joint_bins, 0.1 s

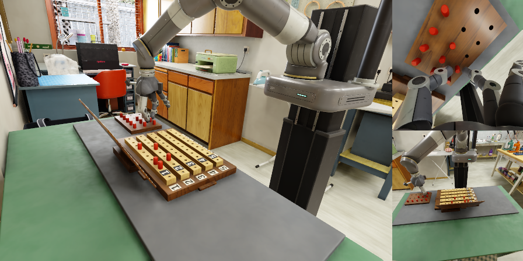R joints -4 65 -58 92 40 69 47, 539 -348 59, -5 -5 -100, -73 -68 7, 20, tips 0 -23 176, 30 122 159, 0 21 178, -30 124 157. Torso joints 845. Camera 817 528 362, -47 -80 -37, -87 49 6

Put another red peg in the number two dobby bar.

128 128 128 128 128 128 128 20 128 128 128 128 128 128 128 128 128 128 128 128 128
